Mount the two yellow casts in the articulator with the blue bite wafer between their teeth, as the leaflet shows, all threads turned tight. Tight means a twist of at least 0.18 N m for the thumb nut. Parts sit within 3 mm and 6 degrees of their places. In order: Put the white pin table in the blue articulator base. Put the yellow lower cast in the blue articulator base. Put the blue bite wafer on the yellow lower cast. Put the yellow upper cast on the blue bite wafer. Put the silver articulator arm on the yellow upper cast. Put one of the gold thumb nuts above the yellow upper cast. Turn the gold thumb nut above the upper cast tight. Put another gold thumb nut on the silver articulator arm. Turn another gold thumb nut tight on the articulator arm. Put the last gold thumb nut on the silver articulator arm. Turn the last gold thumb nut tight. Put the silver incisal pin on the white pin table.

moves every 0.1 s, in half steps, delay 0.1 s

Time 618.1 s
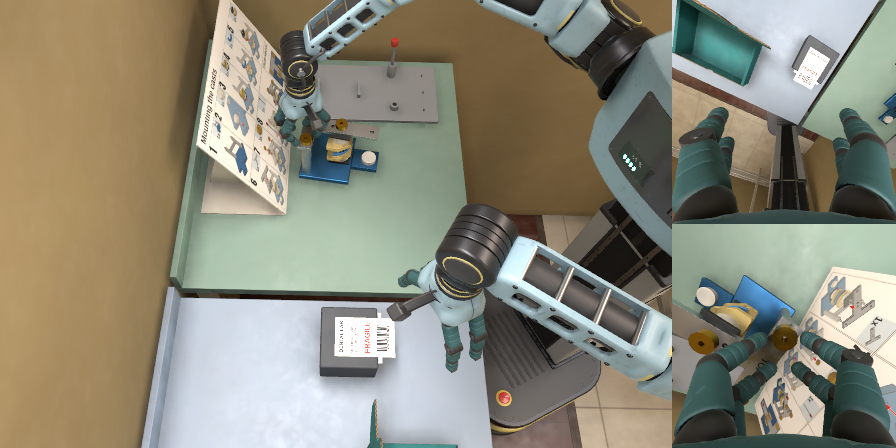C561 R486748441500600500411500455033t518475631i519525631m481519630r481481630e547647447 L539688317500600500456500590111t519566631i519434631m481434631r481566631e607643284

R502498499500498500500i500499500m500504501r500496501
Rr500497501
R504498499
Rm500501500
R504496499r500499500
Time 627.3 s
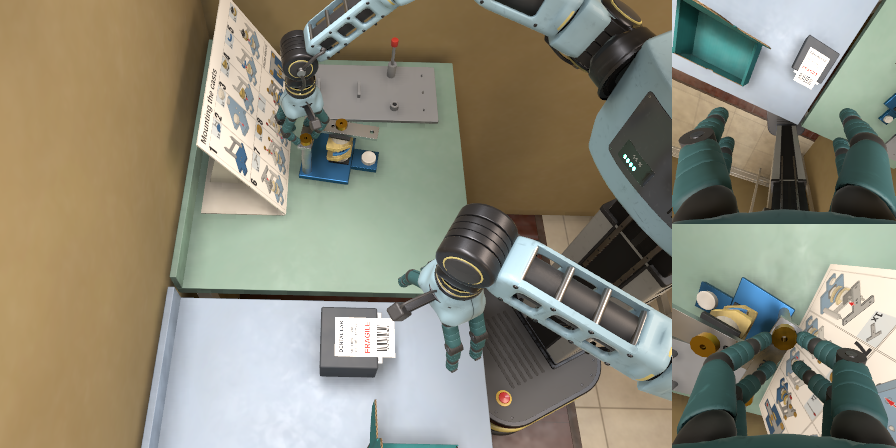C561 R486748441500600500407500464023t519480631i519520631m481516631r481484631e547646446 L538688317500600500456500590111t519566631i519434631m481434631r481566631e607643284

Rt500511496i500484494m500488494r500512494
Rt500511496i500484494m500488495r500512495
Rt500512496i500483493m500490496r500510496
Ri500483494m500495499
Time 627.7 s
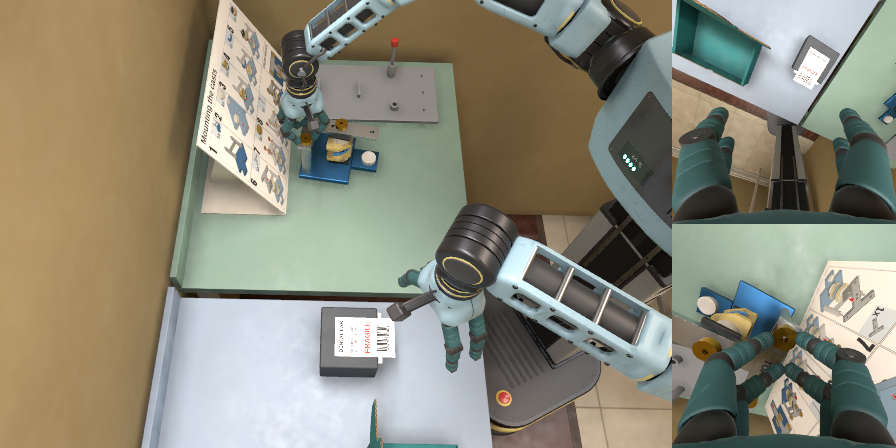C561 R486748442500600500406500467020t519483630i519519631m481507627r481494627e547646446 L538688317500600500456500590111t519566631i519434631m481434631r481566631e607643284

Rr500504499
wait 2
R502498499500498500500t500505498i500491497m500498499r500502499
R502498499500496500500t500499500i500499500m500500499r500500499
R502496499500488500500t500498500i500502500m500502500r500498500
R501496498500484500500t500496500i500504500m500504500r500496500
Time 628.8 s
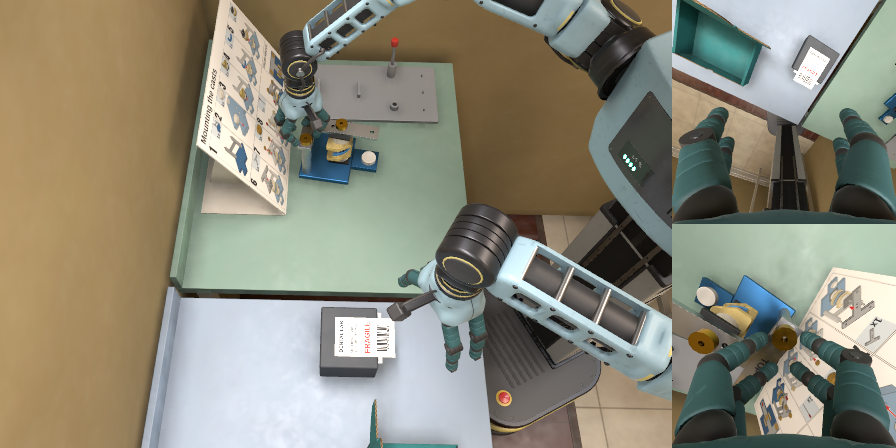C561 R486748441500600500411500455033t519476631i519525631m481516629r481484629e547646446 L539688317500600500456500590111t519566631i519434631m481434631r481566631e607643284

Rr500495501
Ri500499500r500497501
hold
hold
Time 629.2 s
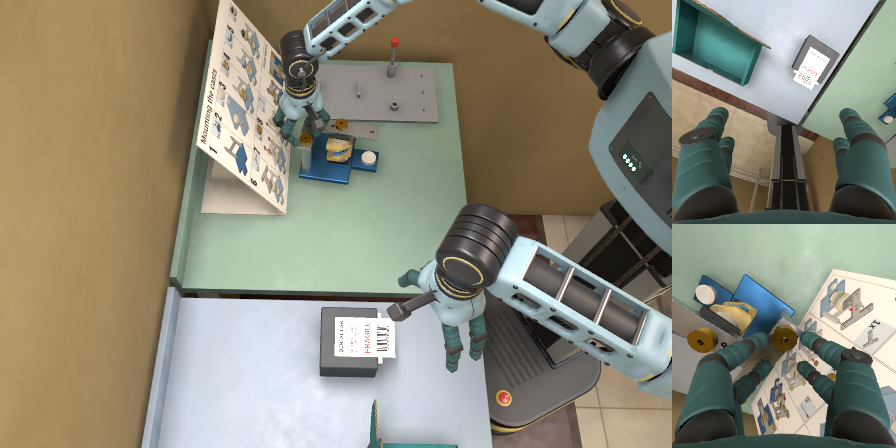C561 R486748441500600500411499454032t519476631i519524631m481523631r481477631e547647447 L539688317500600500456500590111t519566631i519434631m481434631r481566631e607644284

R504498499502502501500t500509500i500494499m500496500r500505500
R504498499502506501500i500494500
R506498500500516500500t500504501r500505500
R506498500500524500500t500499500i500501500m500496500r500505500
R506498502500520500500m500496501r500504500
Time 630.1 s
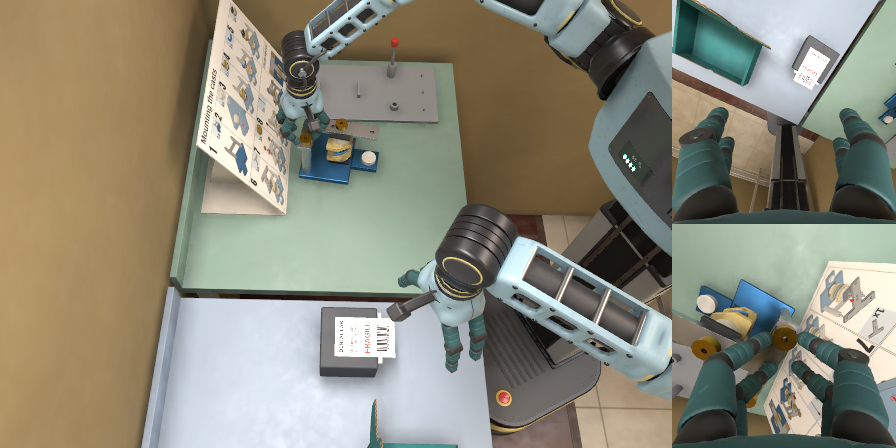C561 R486749442500600500406500465023t519481631i519521631m481516631r481485631e547646447 L538688317500600500456500590111t519566631i519434631m481434631r481566631e607644284

Rt500511496i500483494m500487494r500514494
Rt500511496i500483494
Rt500508497i500487496m500496498r500504498
R502496499500498500500t500503499i500496499m500500501r500500501
R502496499500496500500t500499500i500501500m500503501r500497501
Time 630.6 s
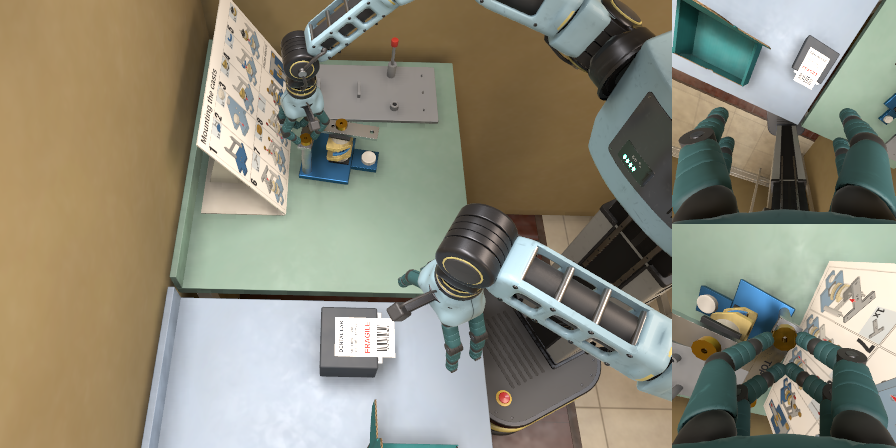C561 R486749442500600500406500465020t519483631i519519631m481508627r481495627e547646447 L539688317500600500456500590111t519566631i519434631m481434631r481566631e607643284

R501498498500490500500t500497500i500503500m500505501r500495501
R501498498500484500500t500495500i500505500m500506501r500493501
R501498496500480500500t500494500i500506500m500510502r500487502
R501498496500480500500i500503500m500510502r500488502
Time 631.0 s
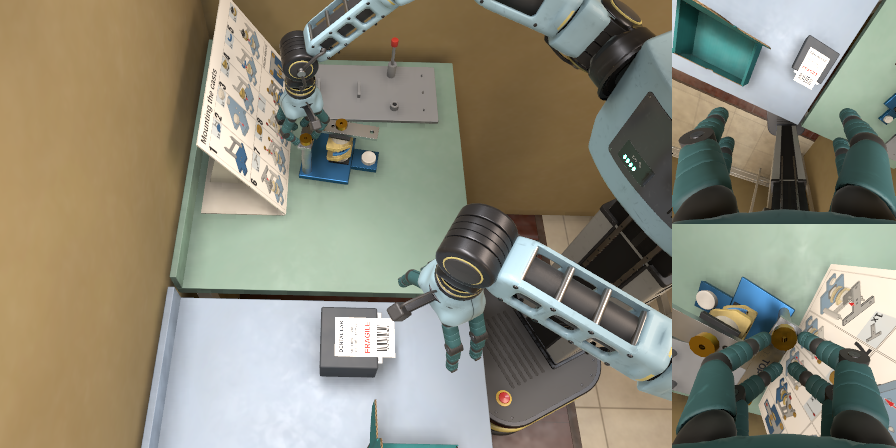C561 R486748441500600500409500459028t519479631i519523631m481513629r481490628e547646447 L539688317500600500456500590111t519566631i519434631m481434631r481566631e607643284

Rt500498500i500501500m500509502r500490502
Ri500499500m500506501r500493501
R504496499500498500500t500501500m500504501r500496501
hold
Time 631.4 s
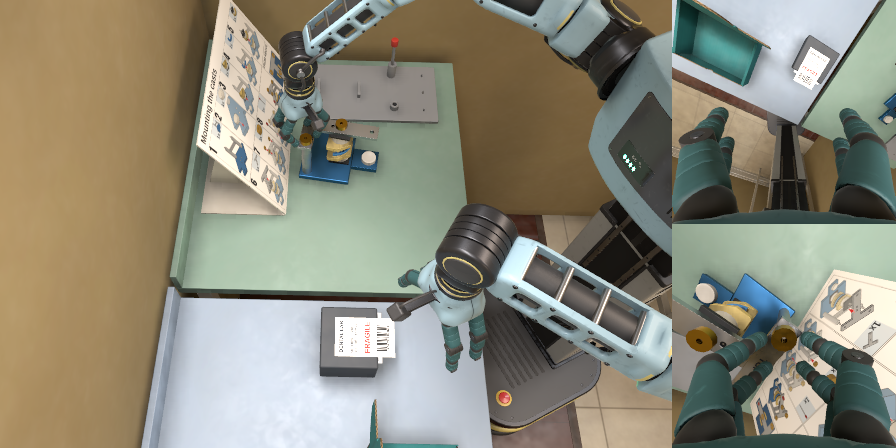C561 R485748441500600500412500452032t519476631i519525631m481523631r481477631e547647447 L539688317500600500456500590111t519566631i519434631m481434631r481566631e607643284

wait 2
R504498499500502500500t500504500i500495500m500495500r500504500
R504500499500508500500
R506500502500516500500t500504500i500495500m500495500r500504500
R506498502500524500500t500504500i500495500m500495500r500504500
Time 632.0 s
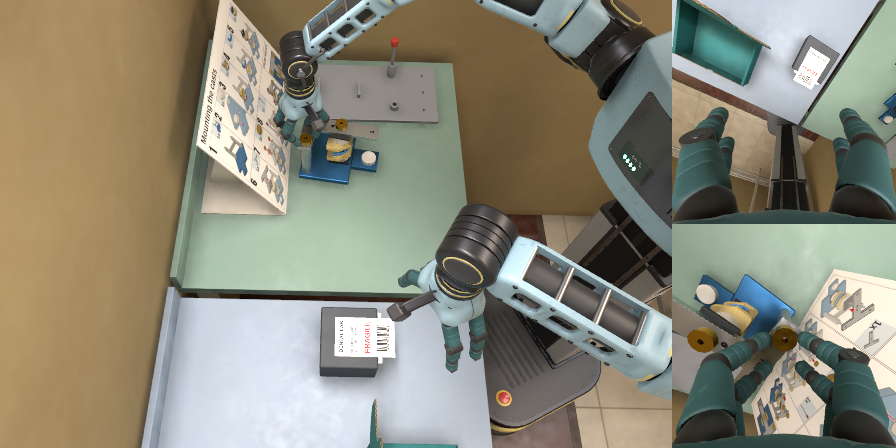C561 R486749441500600500411500455025t519479631i519521631m481520631r481480631e547647447 L539688317500600500456500590111t519566631i519434631m481434631r481566631e607643284

R506498500500522500500t500504500i500501500m500495500r500504500
R506498500t500499500i500501500r500504500
R504498499501506502500t500503499i500493498m500495498r500504499
Rt500507497i500486495m500490495r500509496
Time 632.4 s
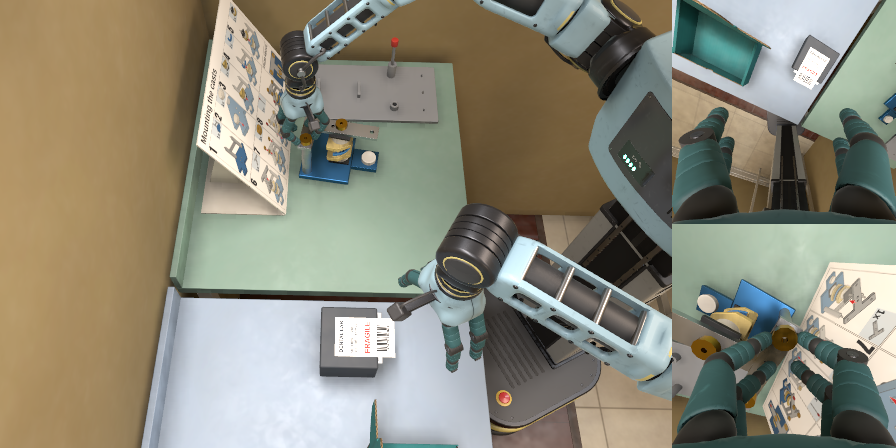C561 R486749442500600500406500465023t519481631i519521631m481514631r481484631e547646446 L539688317500600500456500590111t519566631i519434631m481434631r481566631e607643284

R504498499500502500500t500512496i500481493m500485493r500514494
R504496499i500483494m500488495
hold
Rm500496499r500505498
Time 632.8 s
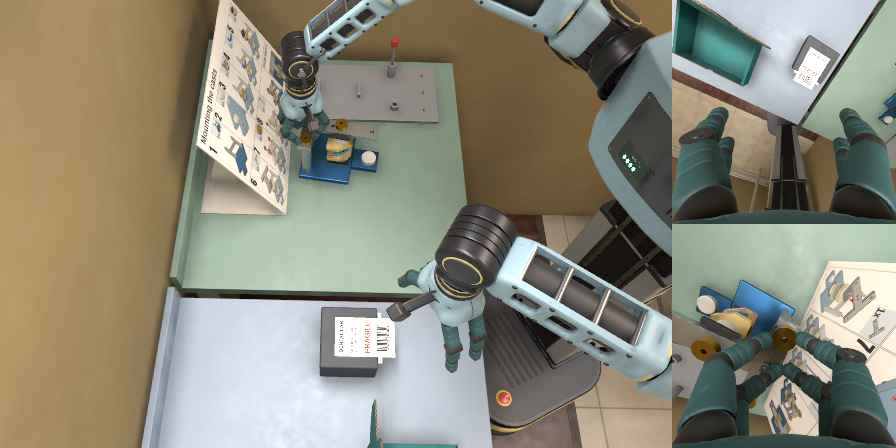C561 R486749442500600500406500466020t519482630i519519631m481505627r481493627e547646446 L538688317500600500456500590111t519566631i519434631m481434631r481566631e607644284

Rm500496498
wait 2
R502496499500498500500t500505498i500491497m500498499r500503499
R502496499500494500500t500501500i500501500m500500501r500500499
R502496499500488500500t500498500i500502500m500502500r500498500
R502496499499484502500t500496500i500504500m500504500r500496500
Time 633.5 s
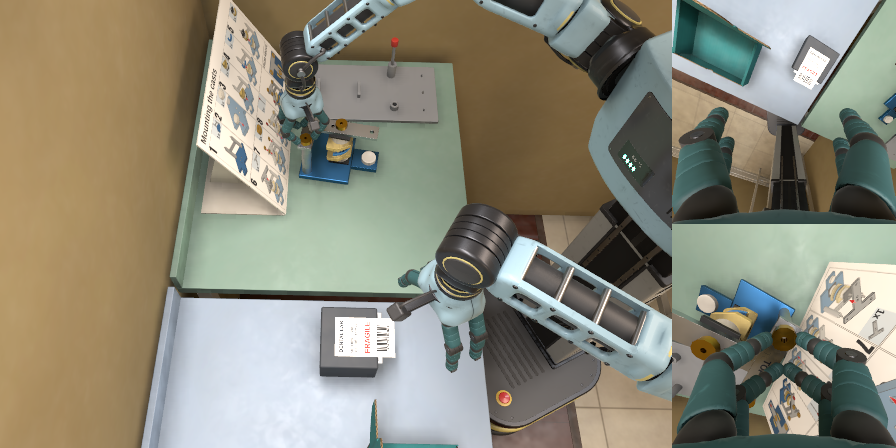C561 R486749441500600500407500463023t519481631i519520631m481506628r481492627e547646446 L539688317500600500456500590111t519566631i519434631m481434631r481566631e608643284

R501498498499482502500t500494500i500505500m500511502r500491502
R501498498500482500500t500494500i500505500m500513503r500489503
Rt500498500i500502500m500513503r500489503
R502498499500494500500m500509502r500492502
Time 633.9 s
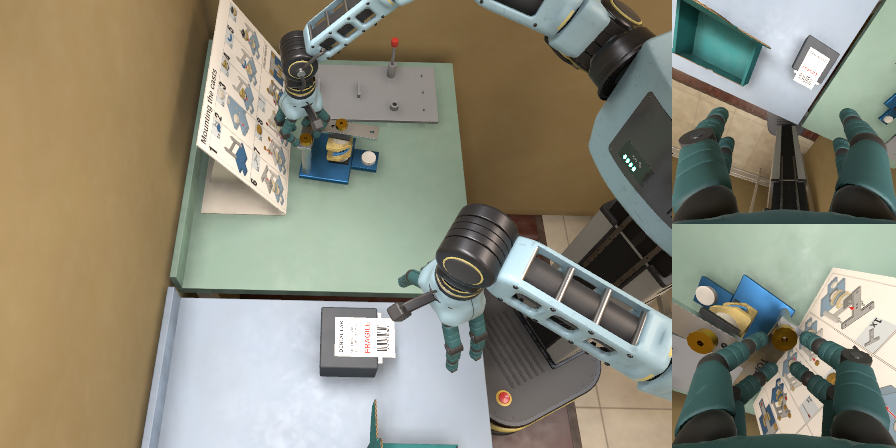C561 R486749441500600500411500454033t519475631i519525631m481516629r481484629e547647447 L539688317500600500456500590111t519566631i519434631m481434631r481566631e607643284

Ri500499500m500506501r500495501
Rr500497501
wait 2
R504496499500502500500t500509500i500495500m500496500r500505500
R504496499502506501500
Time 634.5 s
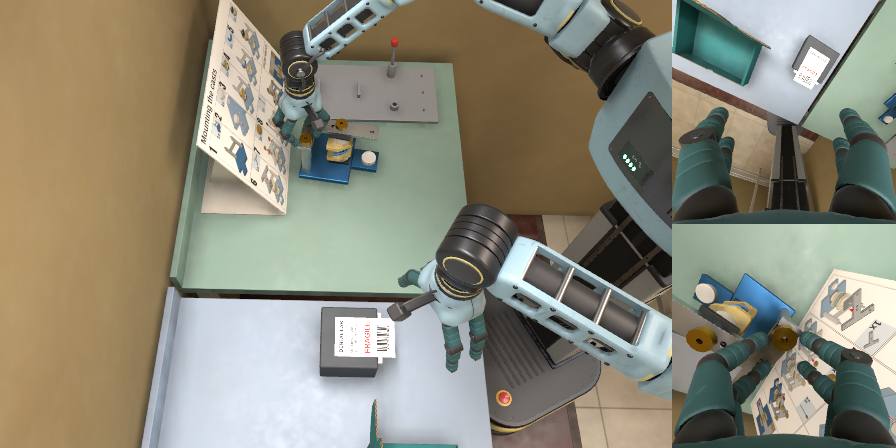C561 R485749441500600500412500453032t519476631i519524631m481523631r481477631e547647447 L539688317500600500456500590111t519566631i519434631m481434631r481566631e607643284

R506496500502516501500t500504500i500495500r500505500
R506496500500524500500t500498500i500498500m500496500r500505500
R506498500500522500500t500498500i500500499m500496501r500504500
R506498500500514500500
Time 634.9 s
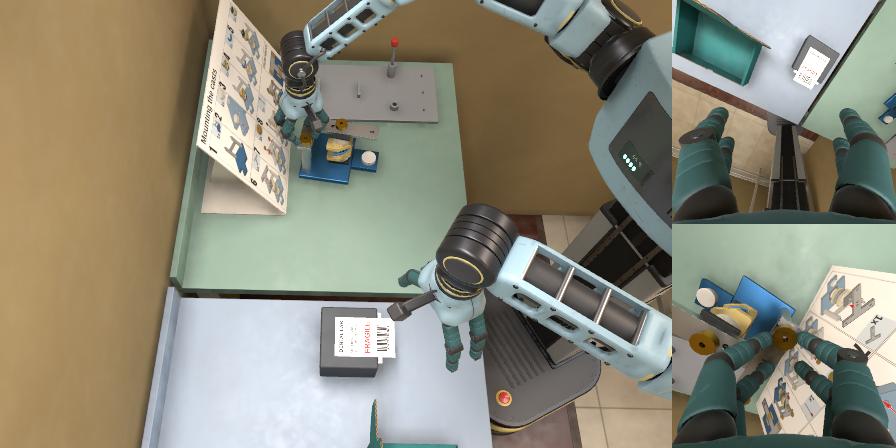C561 R486748441500600500408500460024t519481631i519521631m481519631r481482631e547646446 L539688317500600500456500590111t519566631i519434631m481434631r481566631e607644284

Rt500502499i500496499m500499499r500503499
Rt500507498i500489497m500493497r500508497
Rt500511496i500483495m500487494r500514494
Rt500511497i500483494m500487495r500514494
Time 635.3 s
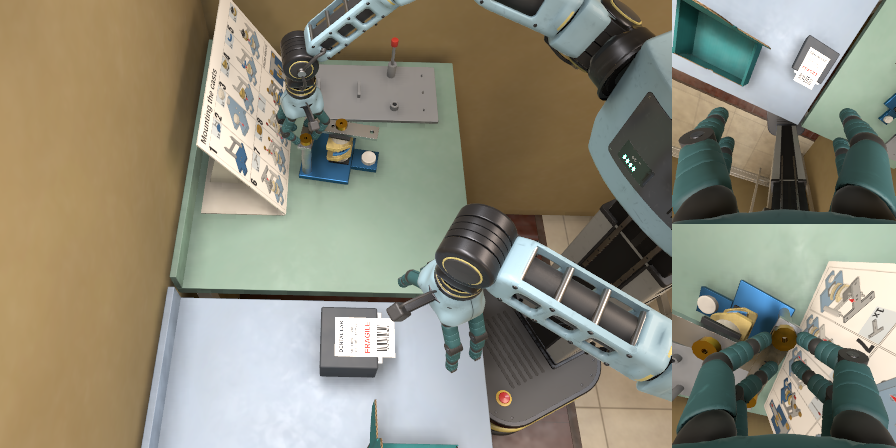C561 R486748441500600500406500466021t519482630i519519631m481514630r481488630e547646446 L538688317500600500456500590111t519566631i519434631m481434631r481566631e607643284

Ri500483494m500490496
hold
Rm500495498r500505498
Rt500507498i500487496m500496499r500504499
R502498499500498500500t500502500i500496499m500499500r500501500
R502498499500496500500t500499500i500501500m500501500r500499500
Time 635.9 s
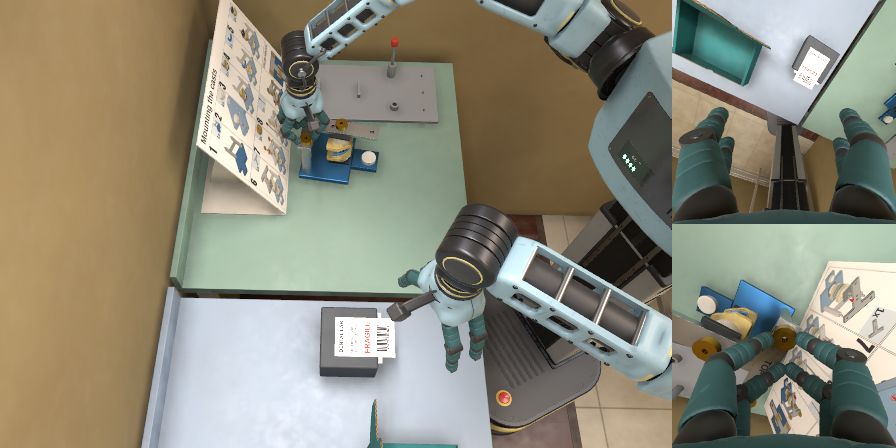C561 R486748441500600500406500466020t519482631i519519631m481508628r481495628e547646446 L539688317500600500456500590111t519566631i519434631m481434631r481566631e608643284

R502498499500490500500t500497500i500503500m500503500r500497500
R501498498500484500500t500495500i500505500m500505500r500495500
R501498498500480500500t500494500i500506500m500510502r500487502
R501498498500480500500t500497500i500504500m500511503r500486503
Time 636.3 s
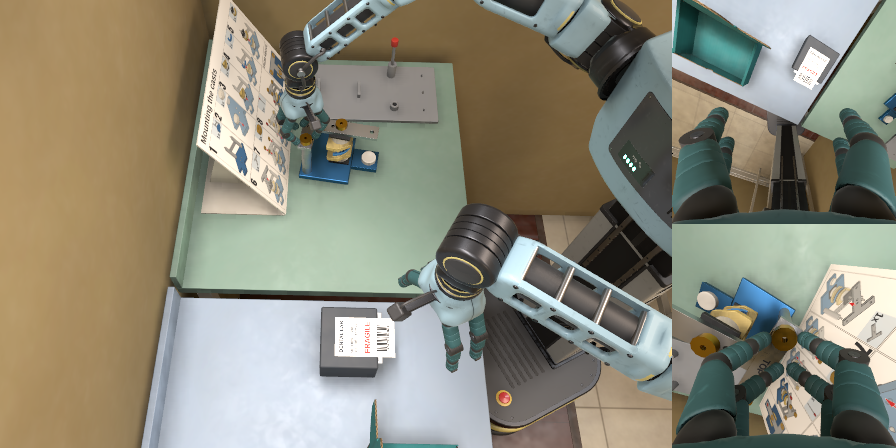C561 R486748441500600500409500458030t519477631i519523631m481512628r481490628e547647446 L539688317500600500456500590111t519566631i519434631m481434631r481566631e607644284

Ri500501500m500510503r500488503
Ri500499500m500507502r500492502
R502496499499498502500
Rm500503500
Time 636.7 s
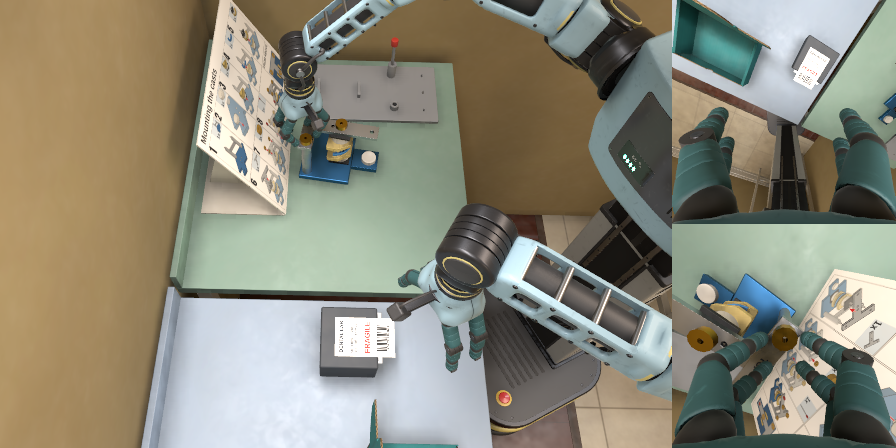C561 R486748441500600500412500453032t519476631i519525631m481522631r481478631e547647447 L539688317500600500456500590111t519566631i519434631m481434631r481566631e607643284

hold
R504498499r500499500
hold
Rt500504500i500495500m500495500r500505500
R504498499500502500500r500505500
R504498499500508500500t500504500
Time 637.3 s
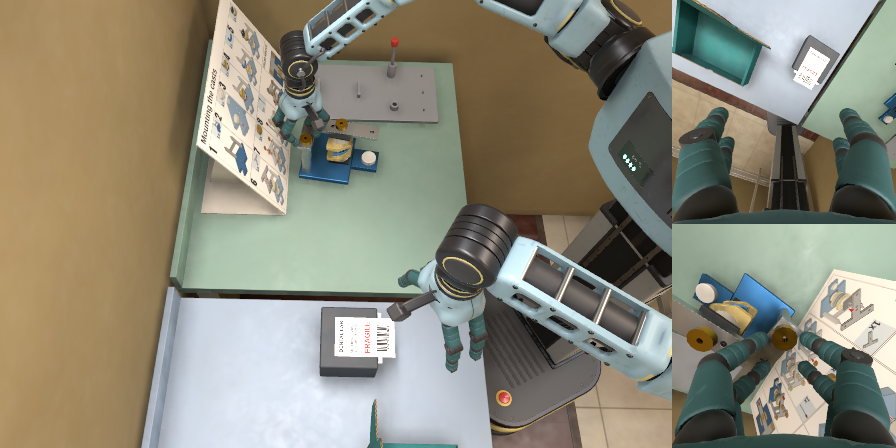C561 R485748441500600500412500453030t519477631i519524631m481523631r481477631e547647447 L539688317500600500456500590111t519566631i519434631m481434631r481566631e607643284

R506498500500516500500t500504500i500495500m500496500r500505500
R508498500502524501500t500504500i500501500m500496500r500505500
R508498500502522501500t500501499i500497499m500498499r500502499
R506498500500516500500t500504498i500491497m500493497r500507497
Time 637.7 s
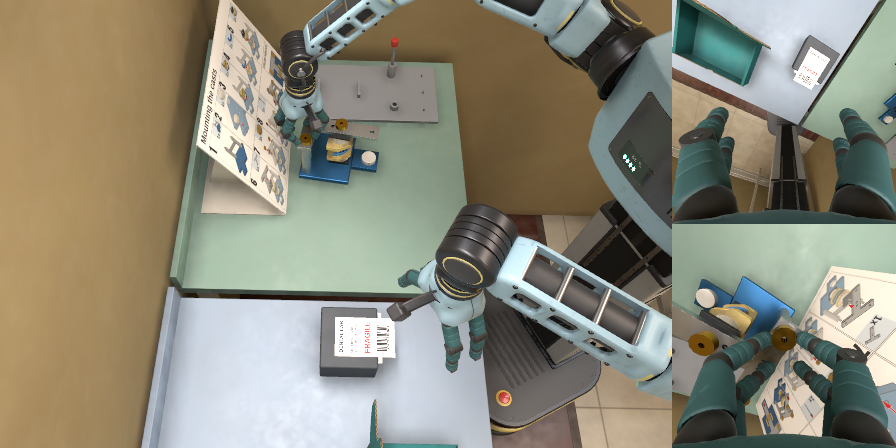C561 R486748442500600500408500462023t519481631i519521631m481517631r481484631e547646446 L539688317500600500456500590111t519566631i519434631m481434631r481566631e607643284

Rt500508497i500484494m500488495r500512495
Rt500509497i500483494m500487495r500513495
Rt500510497i500483494m500490496r500510496
Rm500494498
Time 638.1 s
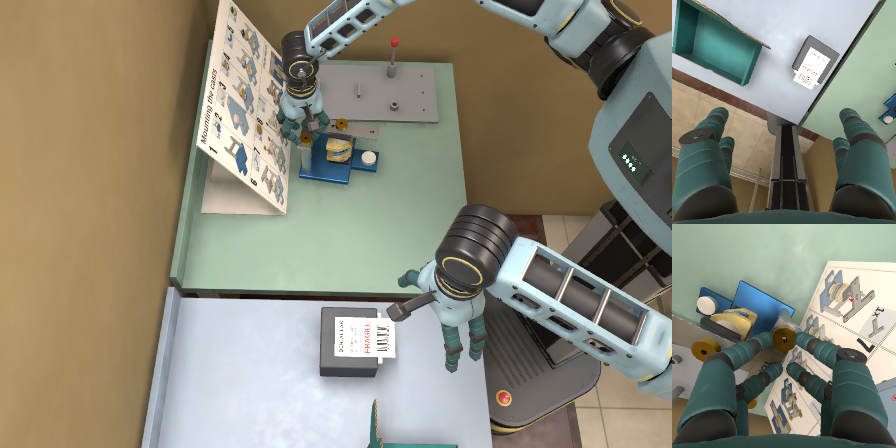C561 R486749441500600500406500467020t519482630i519518630m481507627r481494627e547646446 L538688317500600500456500590111t519566631i519434631m481434631r481566631e607643284

Rt500510497
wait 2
R502496499500498500500t500505498i500491497m500498499r500502499
R502496499500494500500t500500499i500499500m500500499r500501500
R502498499500488500500t500498500i500502500m500502500r500498500
R502498499500484500500t500496500i500504500m500504500r500496500
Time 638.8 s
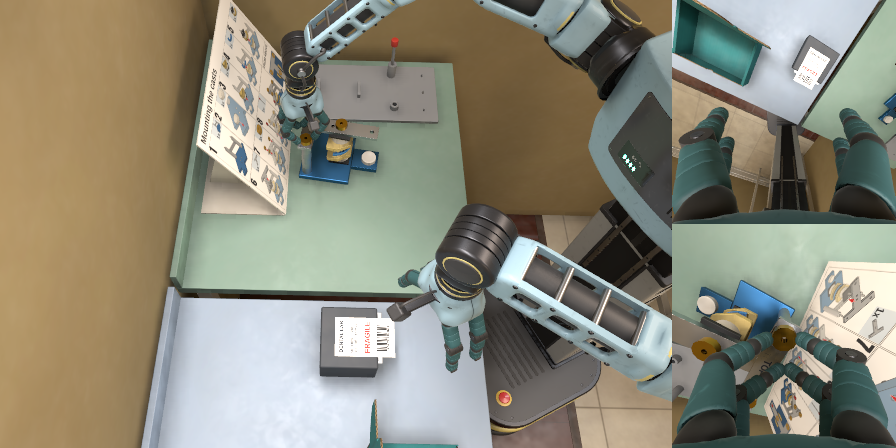C561 R486749441500600500406500465021t519482630i519519631m481507627r481494627e547646446 L538688317500600500456500590111t519566631i519434631m481434631r481566631e608643284

R501498498500482500500t500496500i500504499m500504500r500495500
R501498498500482500500
Rt500499500i500501500m500507502r500492502
Rm500509503r500490503
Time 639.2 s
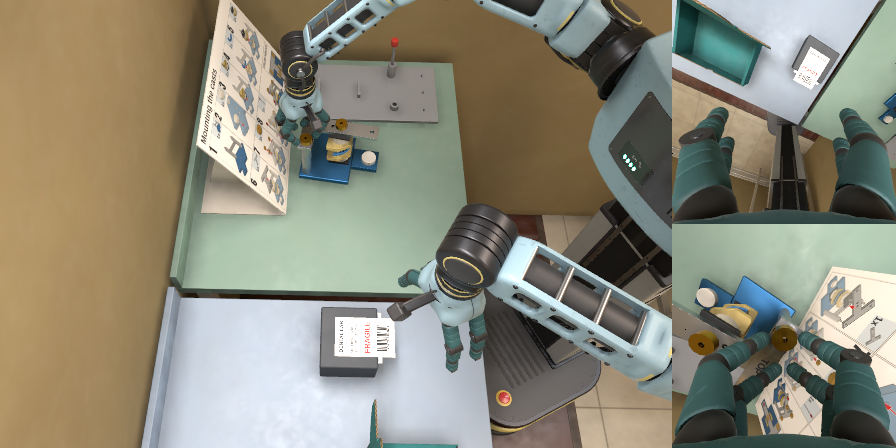C561 R486749441500600500410500456029t519477630i519523630m481511627r481489627e547647446 L539688317500600500456500590111t519566631i519434631m481434631r481566631e607643284

Rt500499501i500500501m500510503r500490503
Rm500508502r500492502
hold
Rm500503501r500497501
